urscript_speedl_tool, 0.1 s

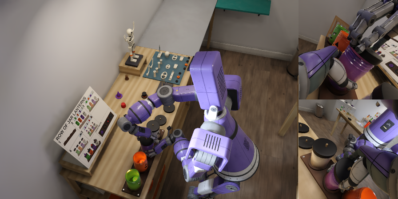R -99 1396 846, 2 100 0, 100 -2 4, 82, tips 15 2 125, 21 100 126, 4 98 125, -13 95 121. L -102 1490 846, -87 37 31, 34 0 94, 76, tips 15 -3 125, 20 -97 127, 4 -91 125, -12 -92 121. Base. Camera 1552, -4 77 64, 100 6 0

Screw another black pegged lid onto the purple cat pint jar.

speedl(in_tool([0.000, -0.001, 0.052, 0.00, 0.00, 0.00]), a=5) # right
rq_move(76) # right
set_thumb([0.000, 0.000, 0.000]) # right
set_index([0.000, 0.000, 0.000]) # right
set_middle([0.000, 0.000, 0.000]) # right
set_ring([0.000, 0.000, 0.000]) # right
speedl(in_tool([0.000, 0.000, 0.000, 0.00, 0.00, 0.00]), a=5) # left
rq_move(95) # left
set_thumb([0.000, 0.000, 0.000]) # left
set_index([0.000, 0.000, 0.000]) # left
set_middle([0.000, 0.000, 0.000]) # left
set_ring([0.000, 0.000, 0.000]) # left
set_base([0.000, 0.000, 0.00])
